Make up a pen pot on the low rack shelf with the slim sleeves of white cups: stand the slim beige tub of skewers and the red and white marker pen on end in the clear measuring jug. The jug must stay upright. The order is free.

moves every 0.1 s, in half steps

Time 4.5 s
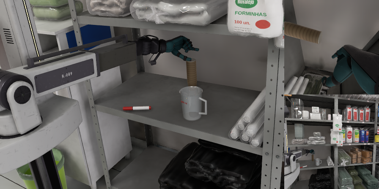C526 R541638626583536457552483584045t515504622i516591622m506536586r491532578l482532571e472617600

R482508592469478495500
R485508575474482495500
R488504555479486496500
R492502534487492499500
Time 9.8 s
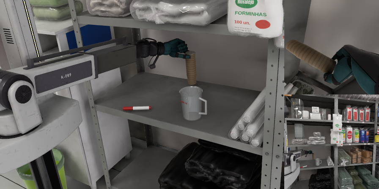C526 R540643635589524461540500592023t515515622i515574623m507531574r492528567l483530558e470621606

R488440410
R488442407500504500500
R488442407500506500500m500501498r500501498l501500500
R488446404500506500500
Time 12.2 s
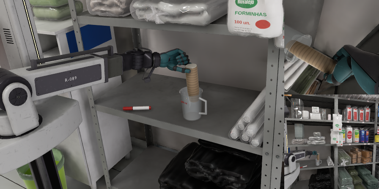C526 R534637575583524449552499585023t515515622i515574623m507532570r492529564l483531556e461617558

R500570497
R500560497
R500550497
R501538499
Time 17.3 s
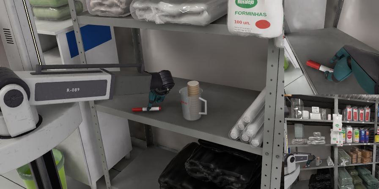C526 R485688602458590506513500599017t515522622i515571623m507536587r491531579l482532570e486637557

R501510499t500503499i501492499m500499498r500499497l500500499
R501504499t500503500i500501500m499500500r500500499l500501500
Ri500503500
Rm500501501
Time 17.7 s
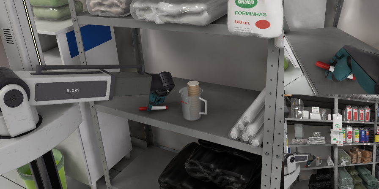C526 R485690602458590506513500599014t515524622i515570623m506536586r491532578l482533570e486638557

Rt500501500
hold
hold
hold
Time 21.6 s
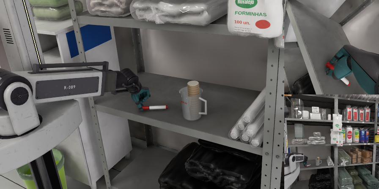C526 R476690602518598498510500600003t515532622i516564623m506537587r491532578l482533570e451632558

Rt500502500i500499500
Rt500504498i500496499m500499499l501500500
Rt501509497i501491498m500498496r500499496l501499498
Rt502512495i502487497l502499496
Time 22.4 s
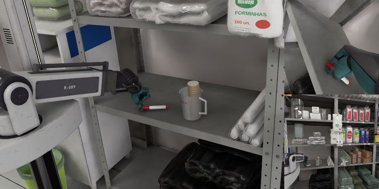C526 R476690602518598498510500600000t515534622i516562622m506533580r492530573l483531564e451632558

Rt501505498m500499496r500499496
Ri501496499m500500497r500499496
R500494497t501504499i501497500r500500497l500500501
R501484499m500501500r500500498
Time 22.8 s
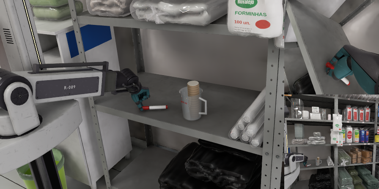C526 R476690602518598498510500600000t515533622i516562622m507533577r492529570l483530561e451631557

R503466500499502496500t500504499i500497499r500500499l500501502
R509450503498504490500m500501501
R514436503498508484500
R521424504497510477500m500500501l501500502
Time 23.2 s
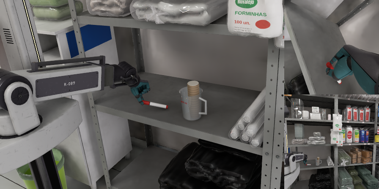C526 R478680603524597496513501599000t515533622i516562622m507534577r492529570l483531562e449624558

R525422503497510469500i500498500m500500501r500501500
R528424503494510463500t500504499m500500502
R527428504493510459500t500503499r500500501l500500502
R527434501491508458500
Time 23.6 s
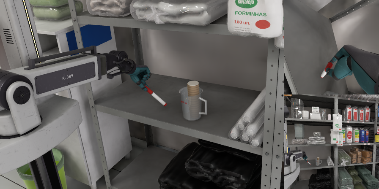C526 R484663604547588489521501598000t515533622i516562622m507534579r492530571l483531563e443613561

R525440500490508456500m500500501l500501502
R527444498488508455500i500498500
R527448498488506452500
R525452497487506453500
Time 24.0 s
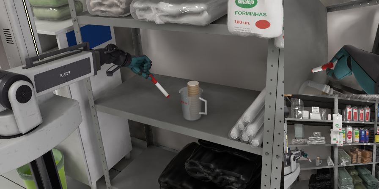C526 R491651604572567480526501597000t515532622i516562622m506534580r492530572l482531565e436611565

R525456494487506453500
R524460493487506453500
R524462493485506452500
R525464491484506453500
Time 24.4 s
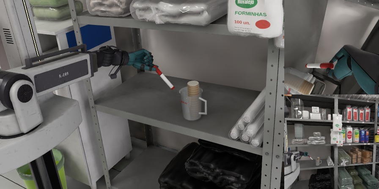C526 R497640602588537471531500595000t515532622i516562622m506534580r492530572l482531565e433614568

R525466488484506453500
R527468487484506453500m500501501r499500500l501500501
R527468484483508455500
R530470481483510455500
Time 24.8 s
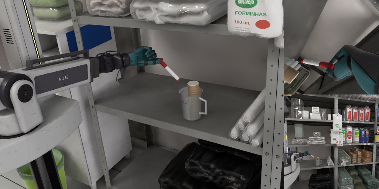C526 R503632600594502465535501594001t515533622i516562622m506534581r492530573l482531565e434621570

R537472474484514462500
R546472461488520472500
R548476454497520492500
R542486457510516518500
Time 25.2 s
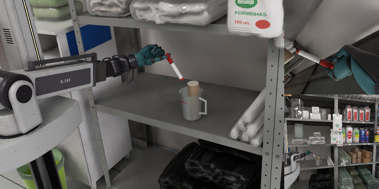C526 R511626593587482454546500589001t515533622i516562622m506535581r491530573l482531565e441625571

R535494462519512535500
R529498467524508541500
R527500473523504539500
R524500476522502535500
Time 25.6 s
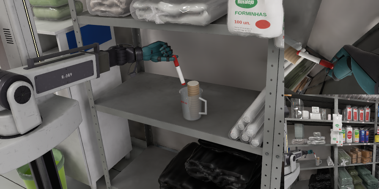C526 R518626586585513448552500585001t515533622i516562622m506535581r491530573l482531565e447612567

R520498480519500530500
R514498486514500522500
R508498489510500513500
R504500493506500506500
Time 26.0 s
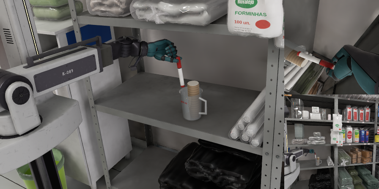C526 R521627583581532450552500585001t515533622i516562622m506535581r491530573l482531565e451605564

R501498496503500503500
R503498497
hold
hold
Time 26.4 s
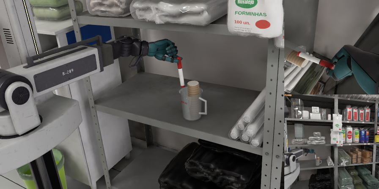C526 R521627583580534451552500585001t515533622i516562622m506535581r491530573l482531565e451605563

hold
R504498496501500501500t501507498i501494499
R511498494503500503500t501512496i501489497m500499496r500500497l501500498
R520498491504500504500i502489497r500499496l501500496
R524500490509498506500t501513496i502488497m500499496
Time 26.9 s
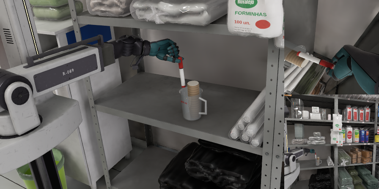C526 R524627582579536451552499585000t515533622i516561622m507534578r492530571l482531563e454604563

R521510490510498507500m500499496r500499496l501500496
R515518487510500507500m500499496r500499496l501500496
R510526490506500506500m500499496r500500496
R503532494503500503500m500499496r500500496
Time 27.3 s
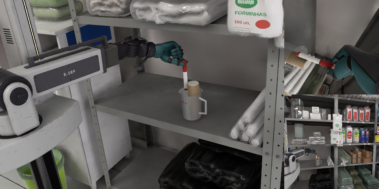C526 R527631580578543454552497585000t515534622i516562622m507533574r492528567l483531558e457605560

R501540496
R501550496
R503558497m500500498r500501497
R503562497
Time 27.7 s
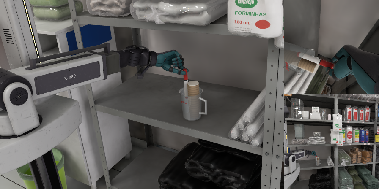C526 R527642580578543454552496585000t515534622i516562622m507532571r492529565l483531557e458614560

R501562496
R500558497
R500550497
R501542499
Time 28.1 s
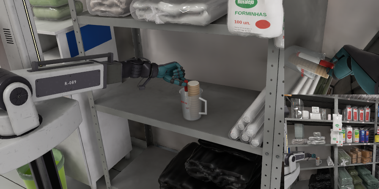C526 R528655580578543454552496585000t515534622i516562622m507532570r492529564l483531557e458624560

R501532496
R501522496
R500512497
R501506499
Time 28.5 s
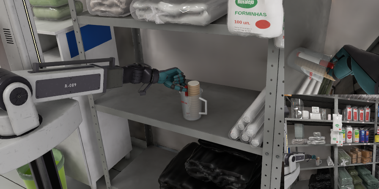C526 R528660580578543454552496585000t515534622i516562622m507532570r492529564l483531557e459629560

hold
hold
hold
R500496497t501506498i501494498r500500499
Rt499500500i500499500r500500501l501500500
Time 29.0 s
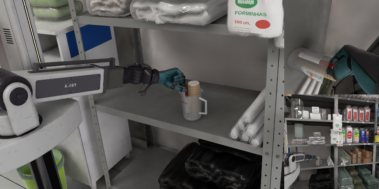C526 R528660580578543454552496585000t515534622i516562622m507532570r492529564l483531557e459629560

R500496497t500499500i500501500r499500500l499500500
R499494499r500500499l499500500
R497484500t500499500i500501500r500500499l500500501
R494472503l501500500
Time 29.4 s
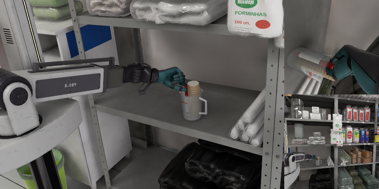C526 R527659580578543454552496585001t515532622i516564622m507532570r492529564l482531557e458628560

R483458509t500495500i499505501m500500501r500500501l501500501
R470448516t500492500i499508501m500500503r499501507l500500506
R456442524t500489500i499511500m500502511r499501506l500500509
R447444529t501488500i500511500m500501508
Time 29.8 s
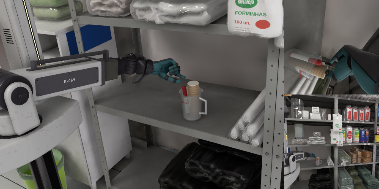C526 R521648583578544455552496585011t514525622i515571623m507533573r492530569l482531561e453619563

R445454530t501488500i500512500m500503511r500500505l500501507
R449462529t500488500i500512499m500502507r500500505l500502504
R459472522t500488500i500512499m499502507l500502504
R472480514t500488500i500511499m499501503r500501503
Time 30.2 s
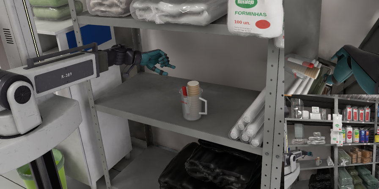C526 R510640590578543455552496585034t515511622i515585623m507535585r492530576l482532567e444612567

R485490507t500488500i500511498m500501502
Rt500488500i500510498r500501502l500500501
Rt500488500i500510497l500500502
Rt500490500i500508498
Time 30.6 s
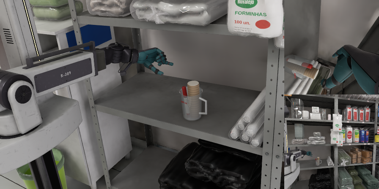C526 R508639591578543454552496585055t515496622i515598620m507536586r492531578l482533569e442611568

hold
hold
hold
hold
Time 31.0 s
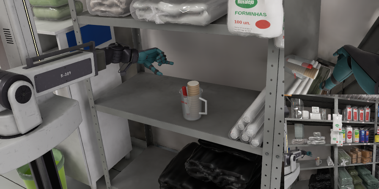C526 R508639591578543454552496585064t515490622i515603619m507536586r492531578l482533570e442611568

hold
hold
hold
hold
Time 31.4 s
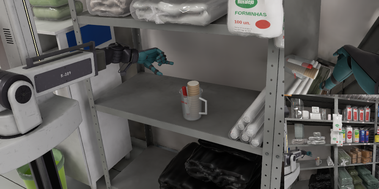C526 R508639591578543454552496585064t515490622i515603619m507536586r492531578l482533570e442612568

hold
hold
hold
hold
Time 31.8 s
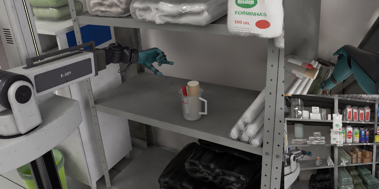C526 R508639591578543454552496585064t515490622i515603619m507536586r492531578l482533570e442611568

done
